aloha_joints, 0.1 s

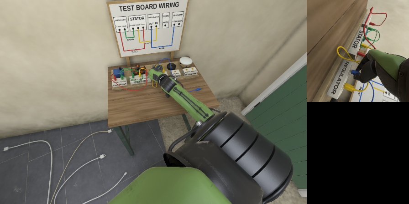R joints 2 38 94 -26 -38, 587 -463 71, 57 -75 -33, 80 61 1, 0, tips 15 37 124, 16 58 126, 6 44 63, -10 42 56. Torso joints 637. Base. Camera 106 -45 613, 46 -37 -81, -63 -78 0
[0.043, 0.662, 1.639, -0.458, -0.668, 0.00, 0.015, 0.037, 0.124, 0.016, 0.058, 0.126, 0.006, 0.044, 0.063, -0.010, 0.042, 0.056, 0.637, 0.000, 0.000, 0.000]

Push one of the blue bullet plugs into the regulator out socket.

[0.035, 0.655, 1.595, -0.407, -0.673, 0.00, 0.019, 0.067, 0.110, 0.022, 0.028, 0.110, 0.006, 0.045, 0.063, -0.010, 0.042, 0.056, 0.637, 0.000, 0.000, 0.000]
